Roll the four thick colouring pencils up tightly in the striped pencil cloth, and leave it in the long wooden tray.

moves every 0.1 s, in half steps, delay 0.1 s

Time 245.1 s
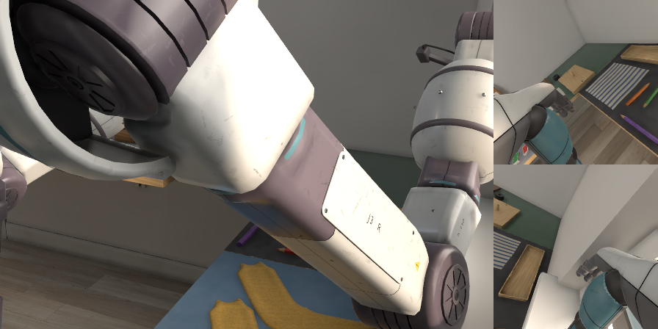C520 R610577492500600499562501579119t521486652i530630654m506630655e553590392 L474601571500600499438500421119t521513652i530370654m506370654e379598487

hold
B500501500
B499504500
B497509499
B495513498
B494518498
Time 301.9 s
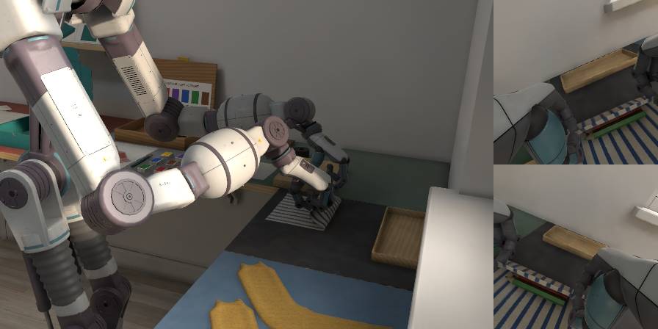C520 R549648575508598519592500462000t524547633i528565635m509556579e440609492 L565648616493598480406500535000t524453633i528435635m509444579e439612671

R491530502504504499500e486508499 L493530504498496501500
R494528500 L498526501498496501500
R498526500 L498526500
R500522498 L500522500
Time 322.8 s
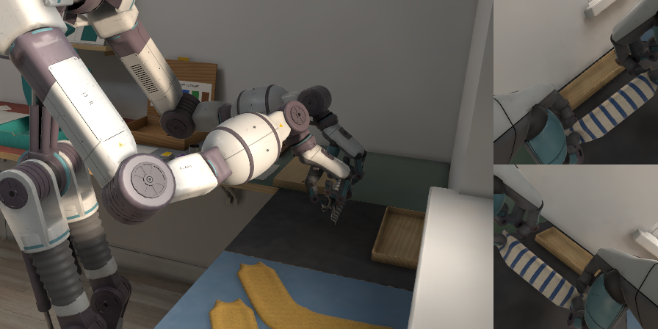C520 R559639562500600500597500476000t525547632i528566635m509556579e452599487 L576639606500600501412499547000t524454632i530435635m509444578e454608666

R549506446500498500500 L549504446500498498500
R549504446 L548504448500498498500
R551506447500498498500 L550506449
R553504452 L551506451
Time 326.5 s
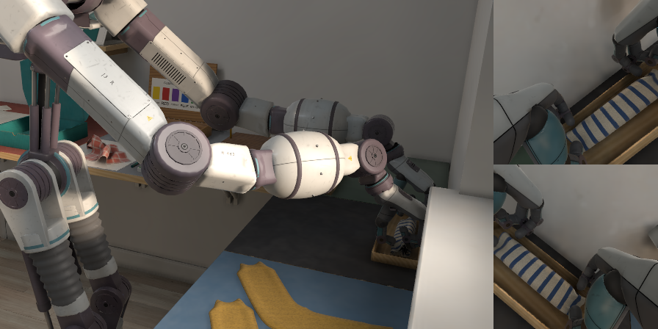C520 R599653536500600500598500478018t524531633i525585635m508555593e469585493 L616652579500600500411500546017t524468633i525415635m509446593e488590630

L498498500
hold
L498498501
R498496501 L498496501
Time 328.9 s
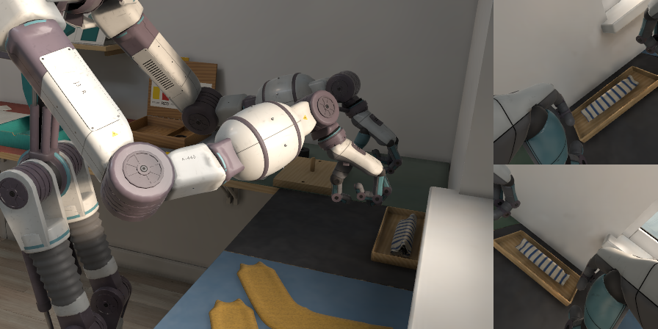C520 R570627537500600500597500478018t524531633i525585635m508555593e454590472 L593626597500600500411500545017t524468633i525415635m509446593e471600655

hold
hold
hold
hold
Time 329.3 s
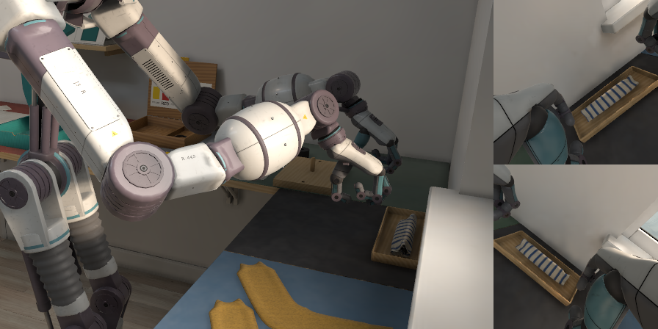C520 R570626537500600500597500478018t524531633i525585635m508555593e454589472 L593626597500600500411500545017t524468633i525415635m509446593e471600655

hold
hold
hold
hold
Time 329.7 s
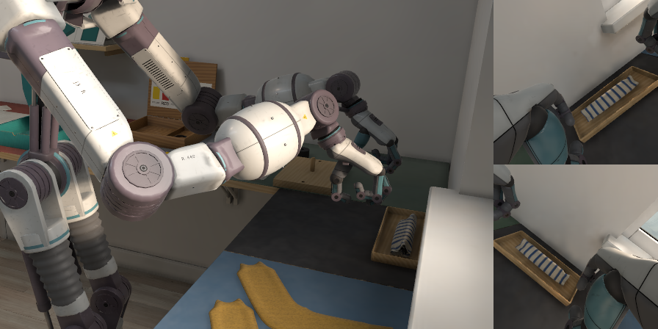C520 R570626537500600500597500478018t524531633i525585635m508555593e454589472 L593626597500600500411500545017t524468633i525415635m509446593e471600655

hold
hold
hold
hold
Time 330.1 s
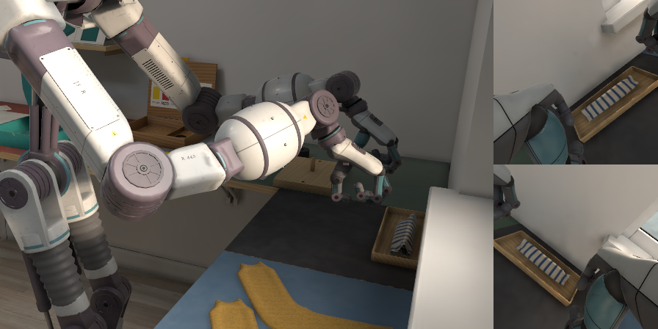C520 R570626537500600500597500478018t524531633i525585635m508555593e454589472 L593626597500600500411500545017t524468633i525415635m509446593e471600655

done
